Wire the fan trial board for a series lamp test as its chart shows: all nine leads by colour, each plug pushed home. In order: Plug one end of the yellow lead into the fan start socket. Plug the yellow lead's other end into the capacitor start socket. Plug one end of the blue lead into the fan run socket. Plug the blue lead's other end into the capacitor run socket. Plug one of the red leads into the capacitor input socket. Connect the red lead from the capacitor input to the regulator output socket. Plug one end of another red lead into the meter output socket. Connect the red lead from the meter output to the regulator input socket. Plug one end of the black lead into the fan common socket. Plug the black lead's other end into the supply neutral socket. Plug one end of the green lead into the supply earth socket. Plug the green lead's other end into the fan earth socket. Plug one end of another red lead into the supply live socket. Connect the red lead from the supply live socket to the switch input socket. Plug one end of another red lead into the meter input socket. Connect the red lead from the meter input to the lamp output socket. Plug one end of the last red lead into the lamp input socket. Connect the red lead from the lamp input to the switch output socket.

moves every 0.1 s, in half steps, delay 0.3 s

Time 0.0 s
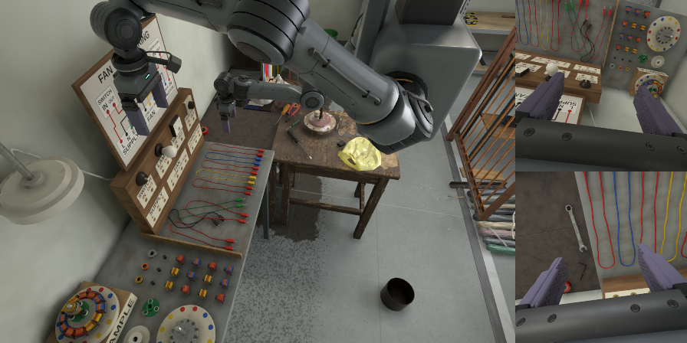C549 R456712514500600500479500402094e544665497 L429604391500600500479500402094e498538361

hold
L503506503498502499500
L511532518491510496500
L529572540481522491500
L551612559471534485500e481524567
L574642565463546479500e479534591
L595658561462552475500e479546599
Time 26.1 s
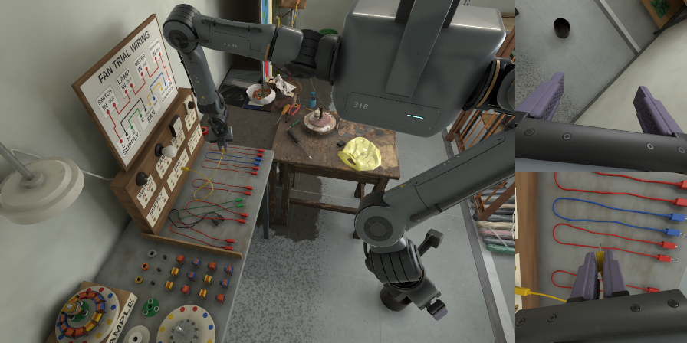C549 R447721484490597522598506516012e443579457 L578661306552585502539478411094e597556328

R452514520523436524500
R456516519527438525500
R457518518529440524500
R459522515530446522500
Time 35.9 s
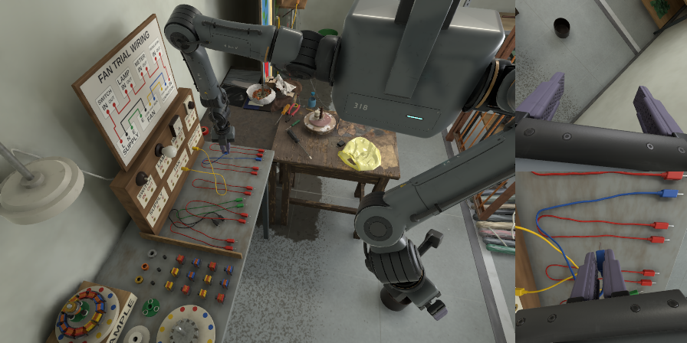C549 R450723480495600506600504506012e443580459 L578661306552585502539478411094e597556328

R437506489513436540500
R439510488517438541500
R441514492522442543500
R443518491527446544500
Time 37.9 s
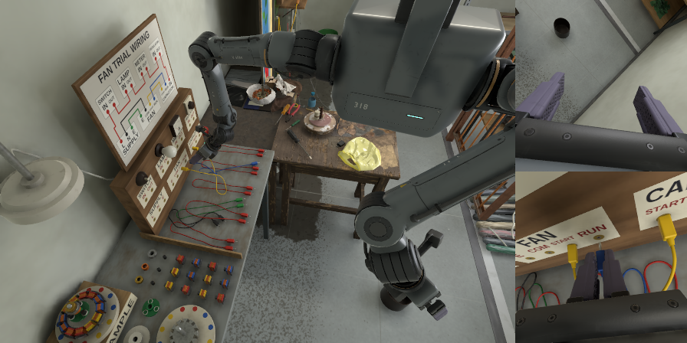C549 R412732476427568498522526594012e451607479 L578661306552585502539478411094e597556328

R469496508
R459494511
R469494508
R478494505
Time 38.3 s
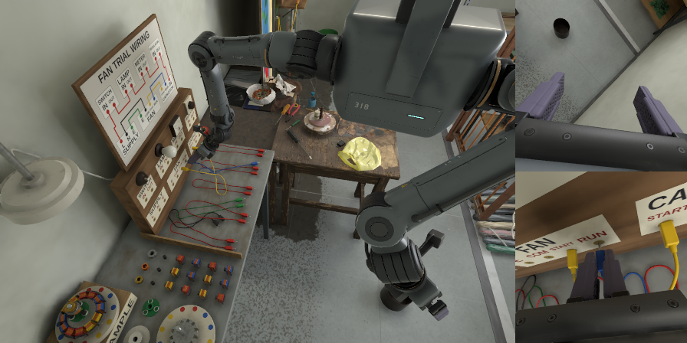C549 R411732476428570498523526594012e450606479 L578661305552585502539478411094e597556328

hold
hold
R490498501
R498500501502500506514
R500500500501500504509
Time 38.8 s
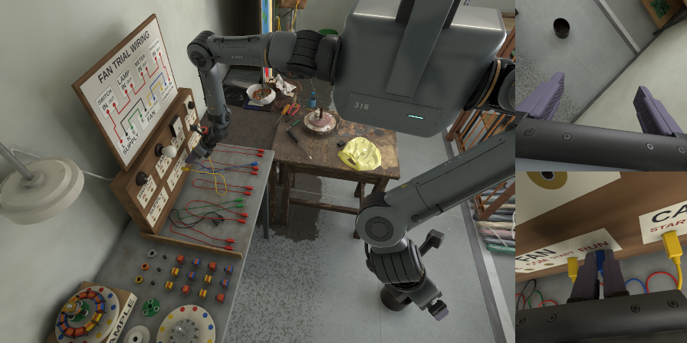C549 R408732477429570498523526594012e450605478 L578661305552585502539478411094e597556328

hold
hold
hold
hold
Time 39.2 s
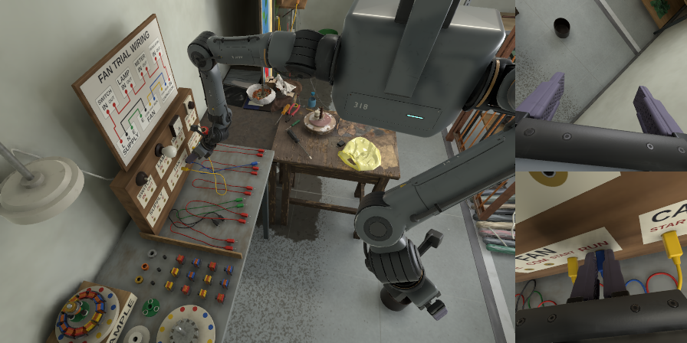C549 R408732477428569498522526594012e450606479 L578661306552585502539478411094e597556328

R504498499
R516488499
R532476500500502500500
R548466505496508495500
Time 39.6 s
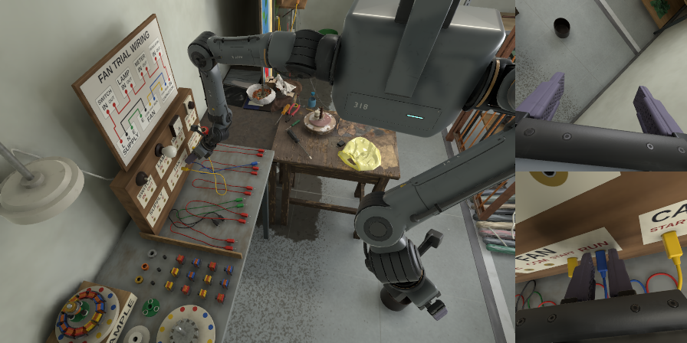C549 R408732477427569498522526594021e450607479 L578661306552585502539478411094e597556328

R557462509490518489500
R556470509481536481500
R554480510477550474500
R550484513476558472500
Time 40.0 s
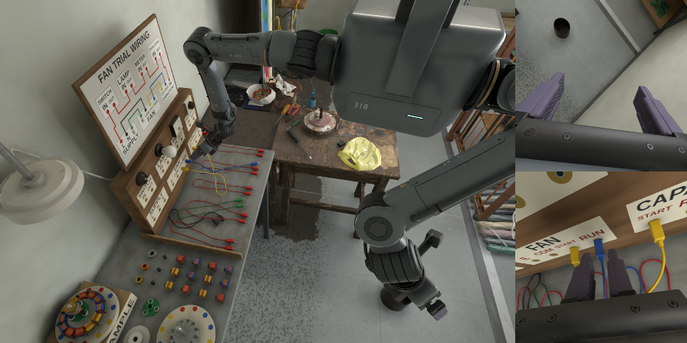C549 R416726477429571500527527592021e448602476 L578661306552585502539478411094e597556328

R549488516479564473500
R552494519481566475500
R554496518484566476500
R557500519486568477500
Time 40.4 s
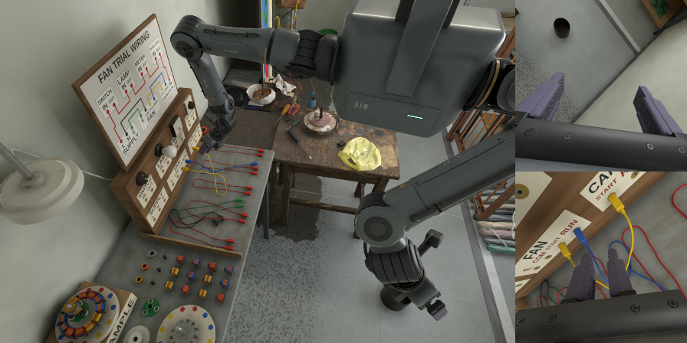C549 R428722480445583511564533570021e444589465 L578661306552585502539478411094e597556328

R558504517487568479500
R560508516489568478500
R561512518491568478500
R558516517493568479500
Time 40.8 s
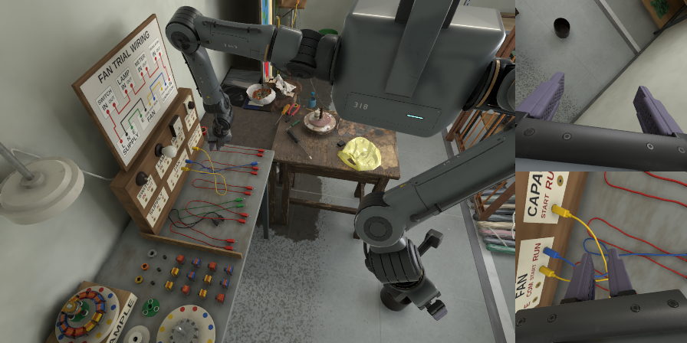C549 R440721484469593521593526525021e443582461 L578661306552585502539478411094e597556328

R558518517495566478500
R556520518499566477500
R553522514499566477500
R553524514500566475500
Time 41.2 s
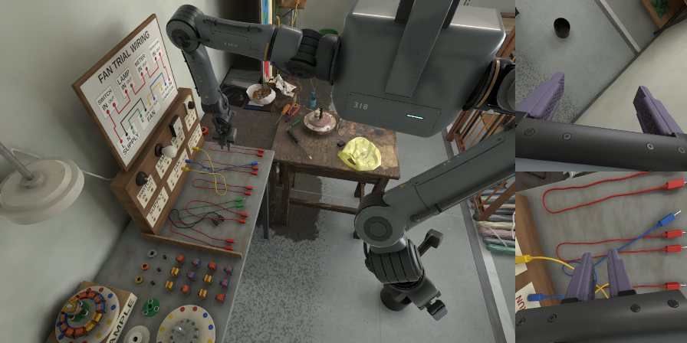C549 R453724487496597524596510474021e444581462 L578661306552585502539478411094e597556328

R550526513504566473500
R545526510508566472500
R543528509509564470500
R539528510513560468500
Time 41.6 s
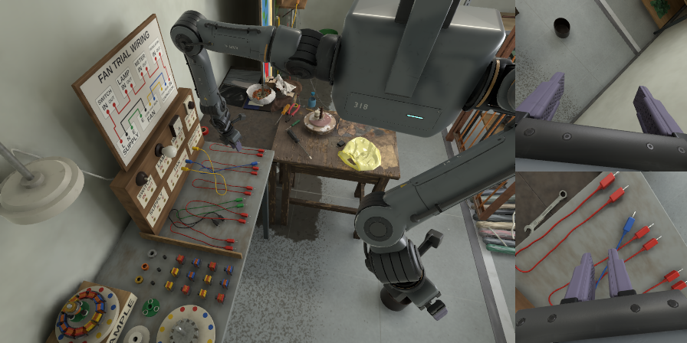C549 R465729491525595519571495430021e444587467 L578661306552585502539478411094e597556328

R537528509517558467500
R531528505517554467500
R526530502515546470500
R520532504513530477500
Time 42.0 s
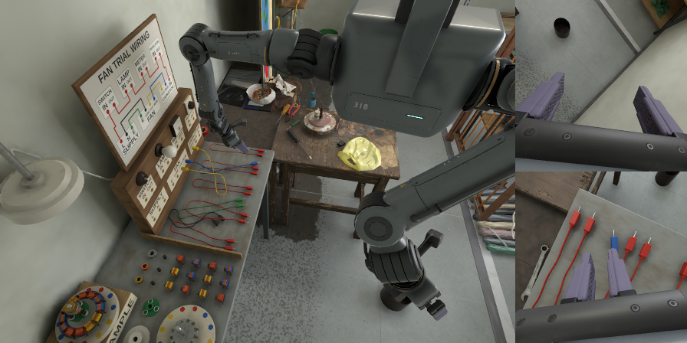C549 R474735493553585508529491405021e447598473 L578661306552585502539478411094e597556328

R515532501508518485500
R508520499504508492500
R503506501
hold
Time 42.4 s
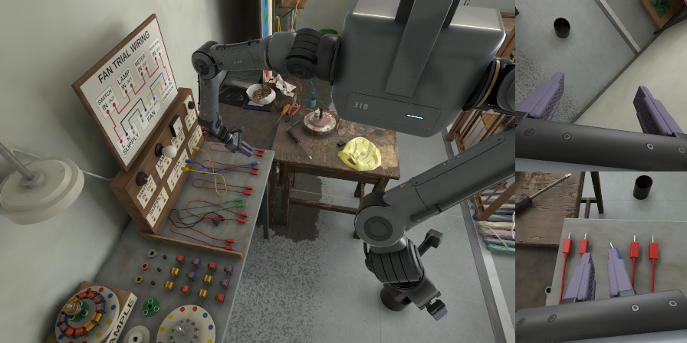C549 R479742494569572498498499400021e452614479 L578661306552585502539478411094e597556328

hold
R499486492499494498496
R496474480501488496500
R483478468500478500500
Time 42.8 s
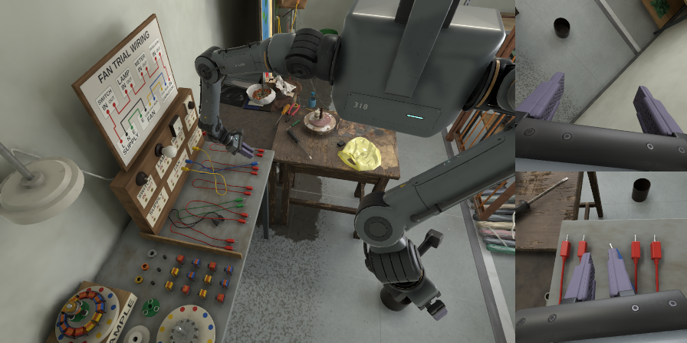C549 R480744494571570497496500400021e454619479 L578661306552585502539478411094e597556328

R479492461499470503500
R483512472501478502500
R489526487501490502500
R497520497
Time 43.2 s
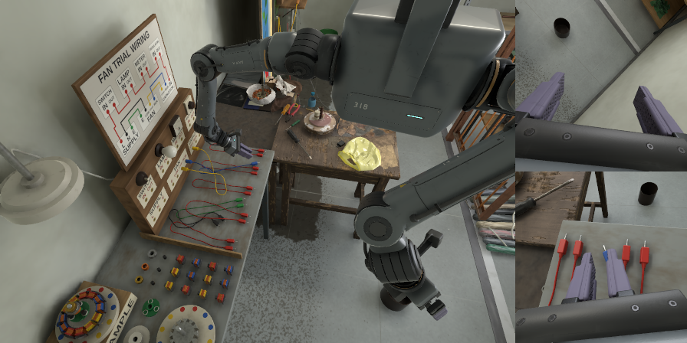C549 R478740489571570506509500400017e451615476 L578661306552585502539478411094e597556328

R497508499500498500500
hold
hold
hold
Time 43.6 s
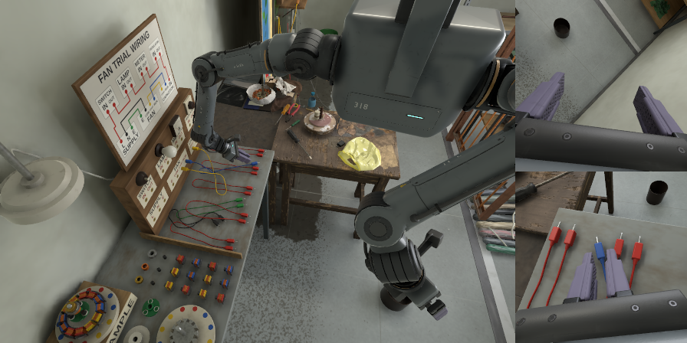C549 R476744486570571511516500401017e452620474 L578661306552585502539478411094e597556328

hold
R506504506500498500504
R514508510500496500500
R520512510
R521516506
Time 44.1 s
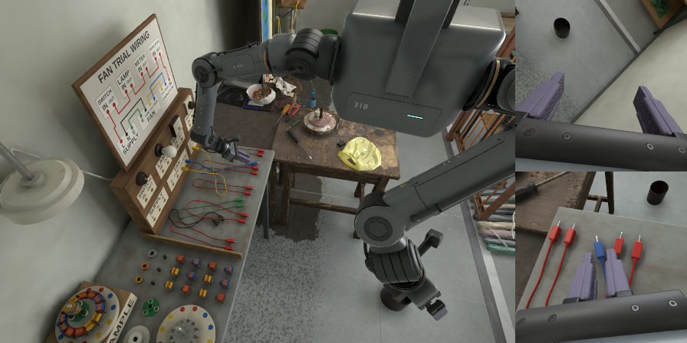C549 R475744486570571512517500401017e452620474 L578661306552585502539478411094e597556328

R520522504
R520528502
R513524502
R506518500500500500479
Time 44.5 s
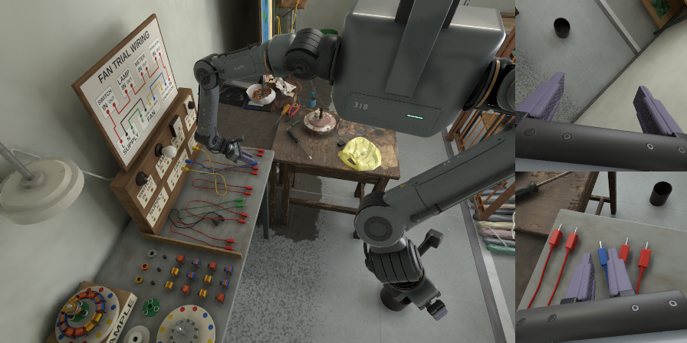C549 R480747488570571513518500402021e453622474 L578661306552585502539478411094e597556328

hold
hold
R498500501
hold
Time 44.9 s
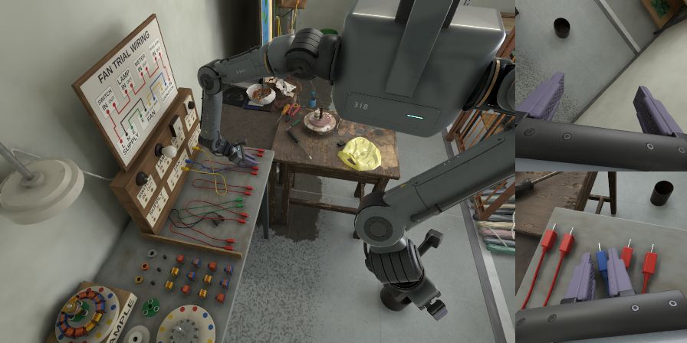C549 R482751488570571513518500402021e455627474 L578661306552585502539478411094e597556328

hold
R500498500
R498480501
R492460502498494501500
R482448504490478501500
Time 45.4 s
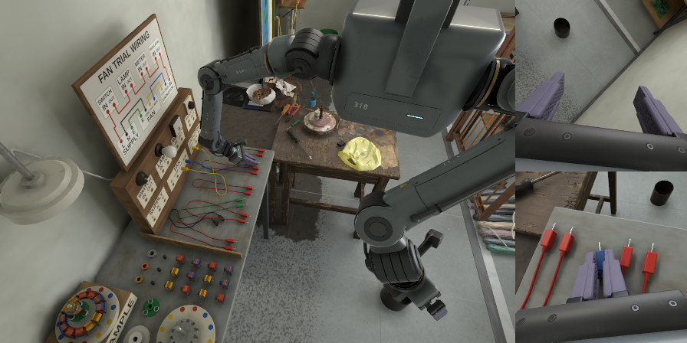C549 R482751488570571513518500402012e455627474 L578661306552585502539478411094e597556328

R478448505480460502500
R475454506471446501500
R473458507466438500500
R469462508466436500500
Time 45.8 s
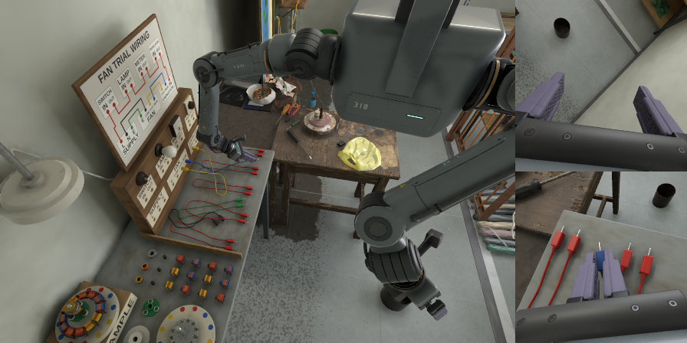C549 R480744489568572516526497403012e452619475 L578661306552585502539478411094e597556328

R466466511466436500500
R462468512467436502500
R458470514467434502500
R454472513468434504500
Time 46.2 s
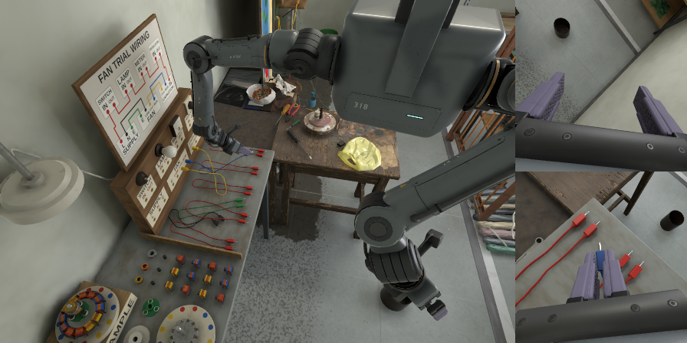C549 R474735490557578526565477428012e447605473 L578661306552585502539478411094e597556328

R450476514469434508500
R447480517470434512500
R445482518473434515500
R443486519477432520500
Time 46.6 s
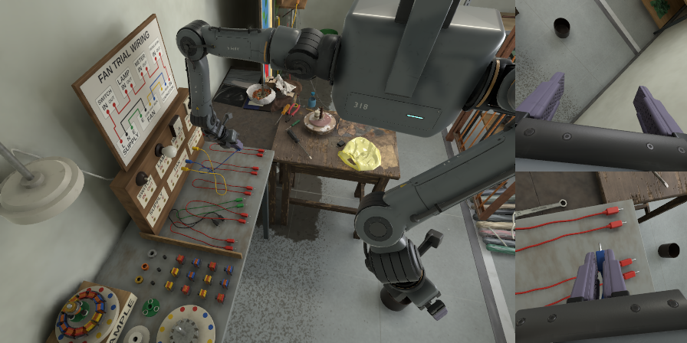C549 R465728493541586531591466475012e446593471 L578661306552585502539478411094e597556328

R443490519480434523500
R444494520484434528500
R441498519490434533500
R443504519496438539500
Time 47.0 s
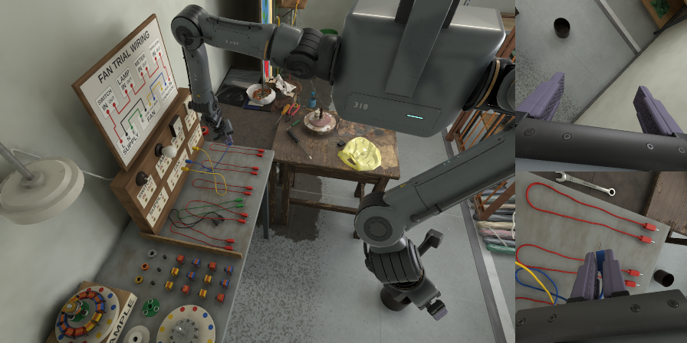C549 R453724497516595527593476529012e445583469 L578661306552585502539478411094e597556328

R445508518500440544500
R449512519507444548500
R451518518512448551500
R455522517516456549500
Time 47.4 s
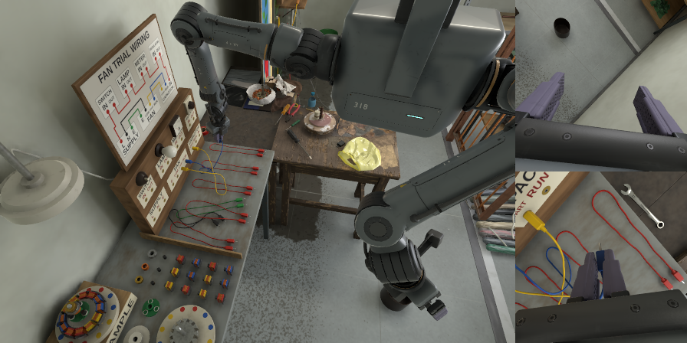C549 R440724501481596519570500572012e445583469 L578661306552585502539478411094e597556328

R459524515519466544500
R460528513514480529500
R466530511507490517500
R478518505
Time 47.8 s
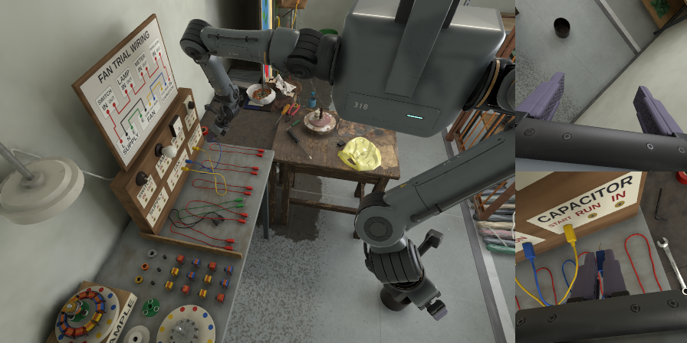C549 R429727504442581511534511593012e448598476 L578661306552585502539478411094e597556328

hold
R499502498
hold
hold
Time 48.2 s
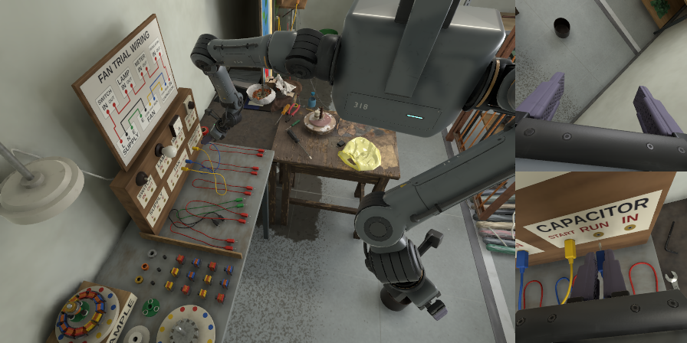C549 R422732507430570510523509597012e452609480 L578661306552585502539478411094e597556328

hold
R494500502
R487500504
R483500506
R483500506
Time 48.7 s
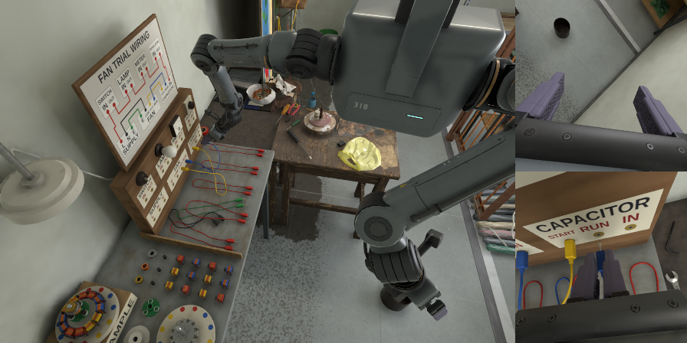C549 R422732507430571510523509597012e452609480 L578661306552585502539478411094e597556328

R480500504
R477498506
R468496506
R461494509
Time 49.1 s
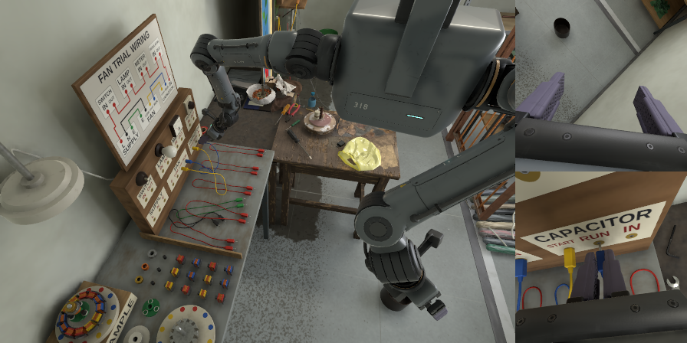C549 R418732508430571510523509597012e451609480 L578661306552585502539478411094e597556328

R471494507
hold
hold
R473492507
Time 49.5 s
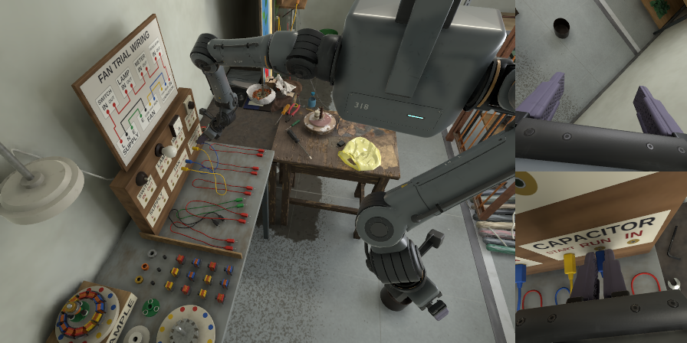C549 R416732508431572509523509597012e451608480 L578661305552585502539478411094e597556328

R471492507
R471492507
R471492507
R469492508
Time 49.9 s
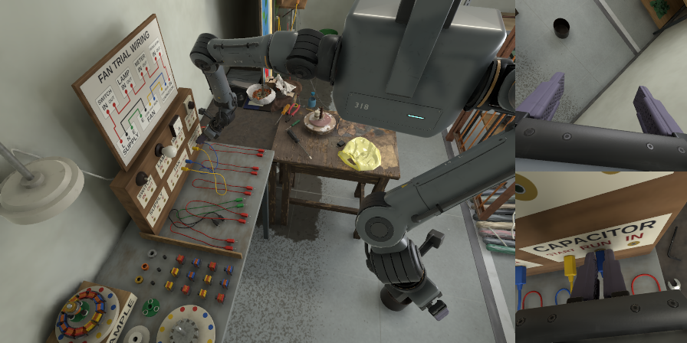C549 R415732508432572509523509597012e451608479 L578661305552585502539478411094e597556328

hold
hold
R485496505
R496498501504500507514
R500500500502500506509
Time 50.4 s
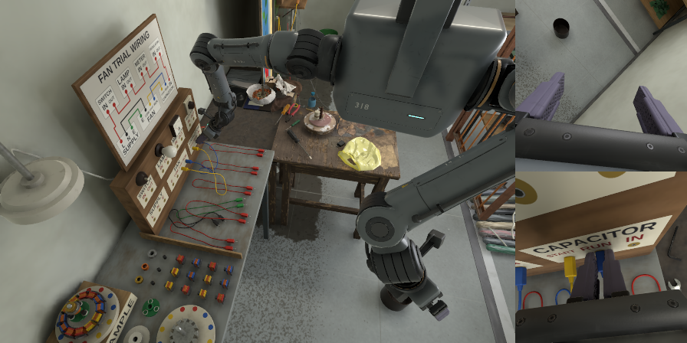C549 R415732508432573509523510597012e451608479 L578661305553585502539478411094e597556328

hold
hold
R504498501
R518488498
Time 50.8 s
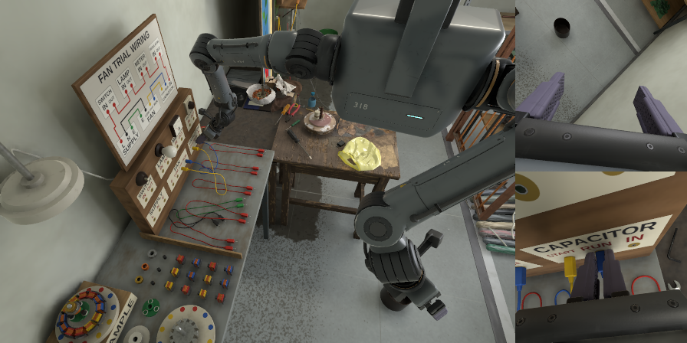C549 R415732508430571510523509597015e451609480 L578661306552585502539478411094e597556328

R534476495499502498500
R548468491494510494500
R558466490486522488503
R556474492476538478500
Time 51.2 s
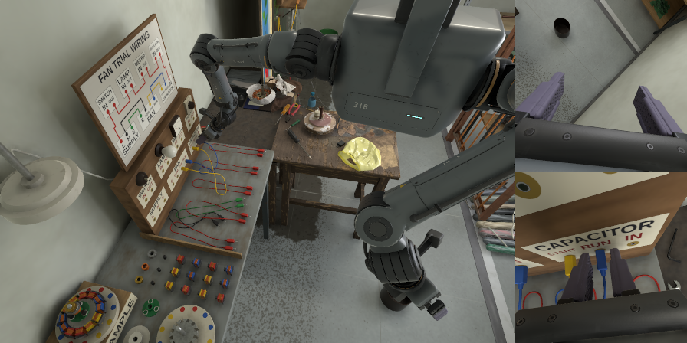C549 R417731508430571510523509597026e451608480 L578661306552585502539478411094e597556328

R548484493470552472500
R544490494471560469500
R549496495475564468500
R551500496477566469500
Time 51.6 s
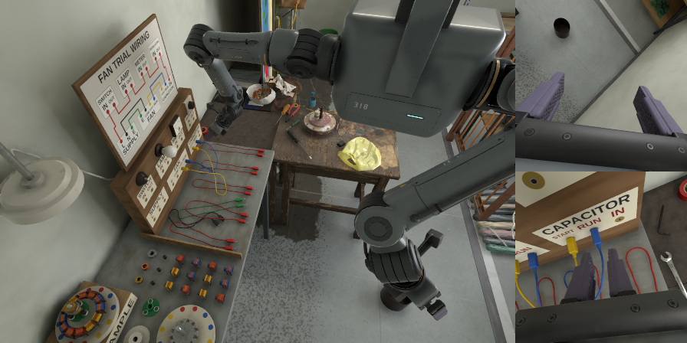C549 R429725506439578513540516590021e448598476 L578661306552585502539478411094e597556328

R553502495483568472500
R555504495487570473500
R557508494491572473500
R558512496496572474500
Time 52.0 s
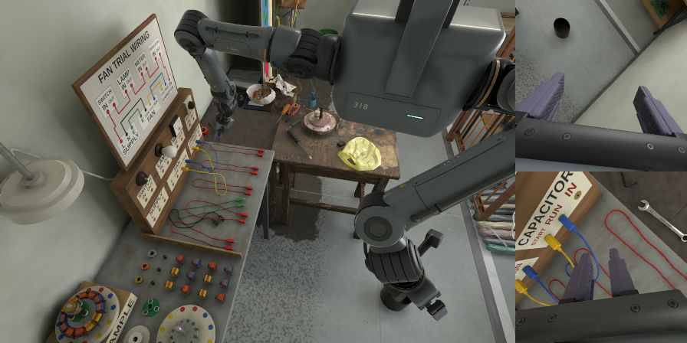C549 R439723505466592518580518558024e446587471 L578661306552585502539478411094e597556328

R558514496498570473500
R557518494502570474500
R557520494507570477500
R556524492512570477500
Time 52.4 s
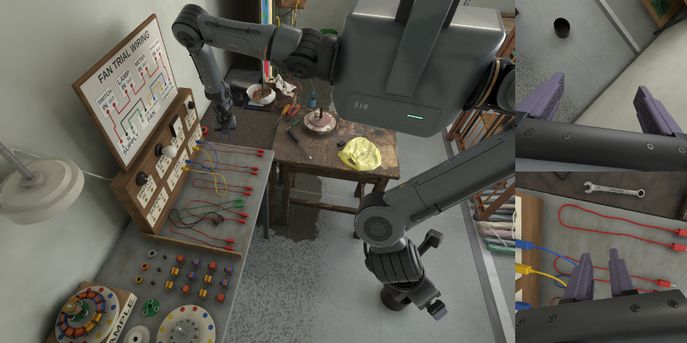C549 R451725504495598522600503508024e446584470 L578661306552585502539478411094e597556328

R555524495513570477500
R551526494517568475500
R549526495521566474500
R544528494526564475500
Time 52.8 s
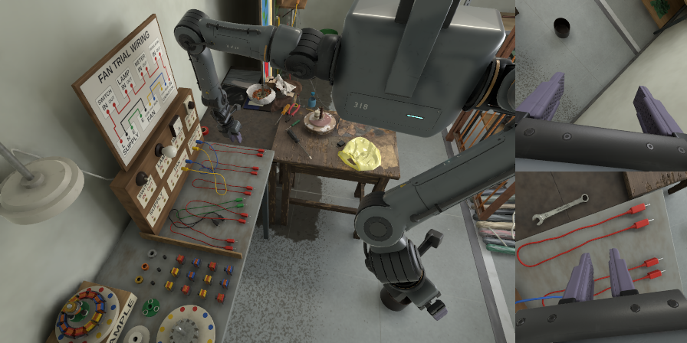C549 R464729503524595520589487456024e446589471 L578661306552585502539478411094e597556328

R538528494528562476500
R534528493528556476500
R528528495529548478500
R522530495522534482500
